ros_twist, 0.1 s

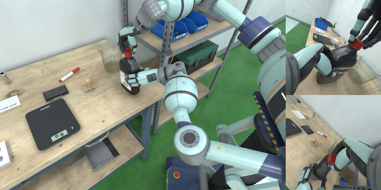R 621 -249 223, -1 -1 -100, 86 -51 0, 30, tips 16 25 124, 21 69 125, 3 71 126, -12 64 122. L 597 -238 115, 62 -62 -49, -70 -71 0, 50, tips 15 -19 124, 21 -84 125, 5 -84 125, -13 -82 122. Camera 492 379 642, 6 -68 -73, -99 -12 3

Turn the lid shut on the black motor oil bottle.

right_twist: {linear: {x: 0.004, y: -0.009, z: 0.001}, angular: {x: -0.02, y: 0.03, z: -1.62}}
right_gripper: {position: 0.015}
right_thumb: {thumb_x: 0.000, thumb_y: 0.000, thumb_z: 0.000}
right_index: {index_x: 0.000, index_y: 0.000, index_z: 0.000}
right_middle: {middle_x: 0.000, middle_y: 0.000, middle_z: 0.000}
right_ring: {ring_x: 0.000, ring_y: 0.000, ring_z: 0.000}
left_twist: {linear: {x: 0.000, y: 0.000, z: 0.000}, angular: {x: 0.00, y: 0.00, z: 0.00}}
left_gripper: {position: 0.035}
left_thumb: {thumb_x: 0.000, thumb_y: 0.000, thumb_z: 0.000}
left_index: {index_x: 0.000, index_y: 0.000, index_z: 0.000}
left_middle: {middle_x: 0.000, middle_y: 0.000, middle_z: 0.000}
left_ring: {ring_x: 0.000, ring_y: 0.000, ring_z: 0.000}
